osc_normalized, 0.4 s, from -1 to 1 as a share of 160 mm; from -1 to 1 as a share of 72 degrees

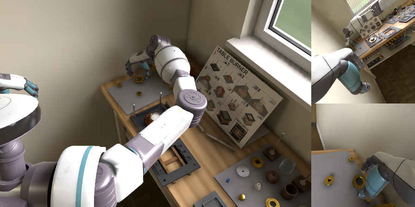R 893 -272 59, 0 0 -100, 37 93 0, 68, tips 22 14 153, 33 102 155, 9 102 154. L 501 170 257, 1 0 -100, -49 87 0, 58, tips 21 -19 153, 30 -97 154, 6 -97 155. Base. Camera -247 -382 1100, 66 1 -75, 1 -100 0

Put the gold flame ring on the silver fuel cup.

[0.000, -0.004, -0.157, 0.000, 0.000, 0.000, -0.14, 0.000, 0.000, 0.000, 0.000, 0.000, 0.000, 0.000, 0.000, 0.000, 0.000, 0.000, 0.000, 0.000, 0.000, 0.000, 0.03, 0.000, 0.000, 0.000, 0.000, 0.000, 0.000, 0.000, 0.000, 0.000, 0.000, 0.000, 0.000]
